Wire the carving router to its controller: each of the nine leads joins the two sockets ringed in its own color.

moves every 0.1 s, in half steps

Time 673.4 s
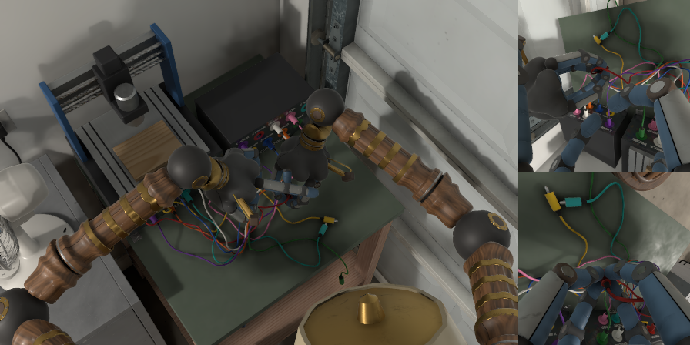C560 R510842429473593476409467475008t500487678i515500678m500515678r488500678e606794377 L490811417542586531484540410024t500523663i640500663m500479662r360500663e383779331

R497494523551484517500e549524478 L461500482i505500496r495500496
R497494523550484515500e548528475 L489500494501502502500i504500496r495500496
R501496526550484513500e545528474 Lr495500496
R502498525551482511500 L504498500i503500497r496500497
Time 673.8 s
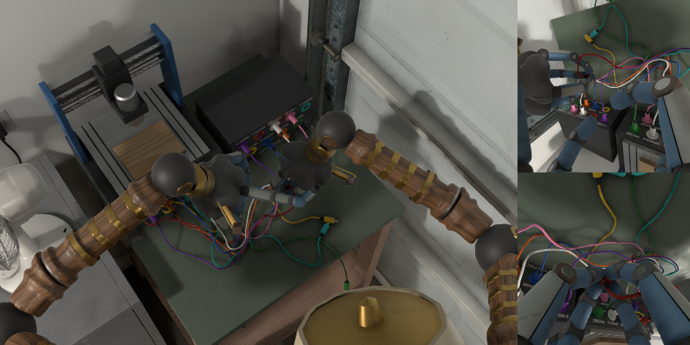C560 R508841436464593508417472451008t500487678i515500678m500515678r488500678e617799372 L484812415541586531480542411032t500526663i642500661m500474663r355500659e380779327

R504498524553482505500 Li505500496
R505500522553484501500
R507502521552484499500 Li503500497
R510504522553484496500
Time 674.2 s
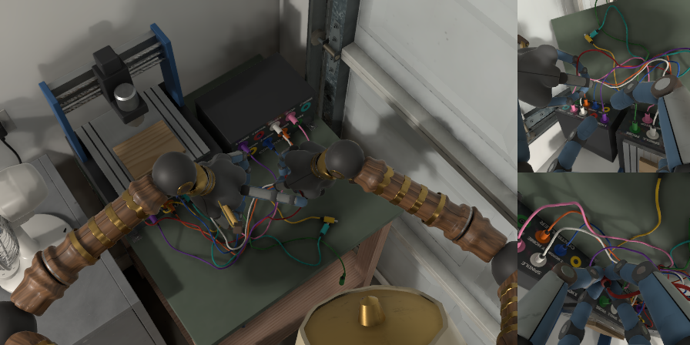C560 R509841443459583538426494433008t500487678i515500678m500515678r488500678e626805365 L484811415541586531480542411032t500526663i646500657m500474663r354500658e380779327

R512506523553486492500
R515506524553486492500
R513508525553486492500e530528463
R511508526552486494500
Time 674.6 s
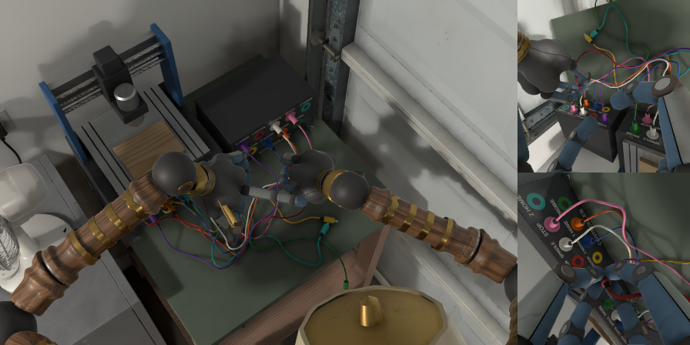C560 R511842450458565563434527429008t500487678i515500678m500515678r488500678e632811357 L484811415541586531480541411032t500526663i646500657m500474663r354500657e380778327

R504510524549486496500
R499512527546486495500
R489516529542486497500
R478520529537488499500
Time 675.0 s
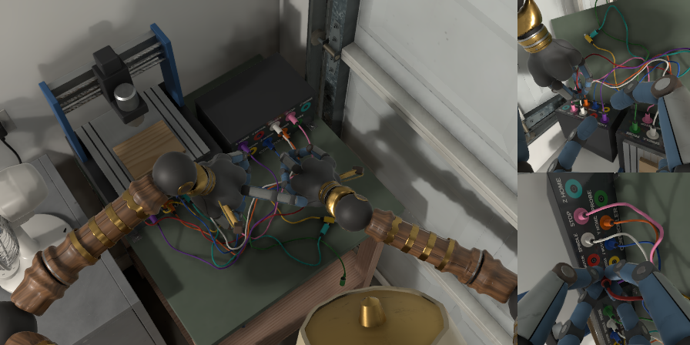C560 R510843456452542577444552436008t500487678i515500678m500515678r488500678e634819350 L484811415541586531480541411032t500526663i646500657m500474663r354500657e380778327

R472522530531490502500
R468524532529490500500
R466524532527488501500
R469524529525490502500
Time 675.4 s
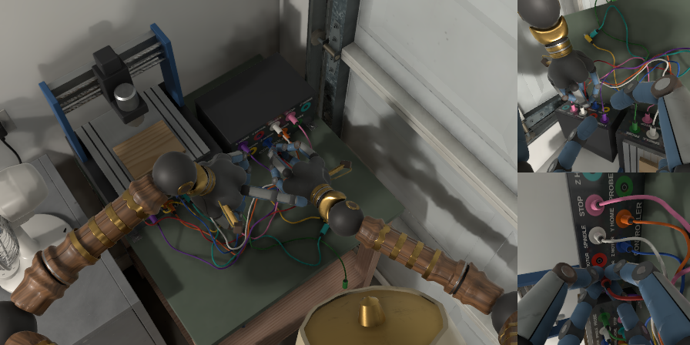C560 R503847464445525580449566444008t500487678i515500678m500515678r488500678e626826346 L484811415541586531480541411032t500526663i646500657m500474663r354500657e380778327

R481518517516494502500i472501481m502471480r531499477
hold
Ri471500480m500470479r530500478
hold
